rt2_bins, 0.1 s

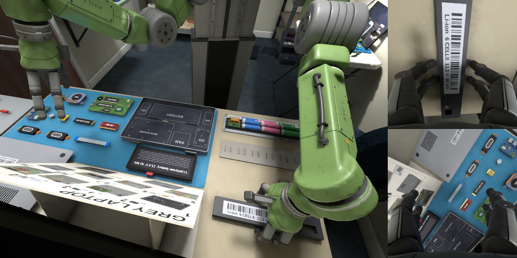R 333 -518 1027, 17 -21 -96, -94 -34 -9, 126, tips 18 -74 147, 18 74 147, -18 74 147, -18 -74 147. L 604 19 841, -8 -4 -100, -96 26 7, 64, tips 18 40 147, 18 -40 147, -18 -39 147, -18 40 147. Base. Camera 720 -175 1337, -64 4 -76, 5 100 1

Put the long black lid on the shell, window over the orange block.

0 128 128 128 128 128 128 0 128 128 128 128 128 128 128 128 128 128 128 128 128 128 128 128 128 128 141 128 123 128 128 133 128 128 133 128 128 123 128 128 128 128
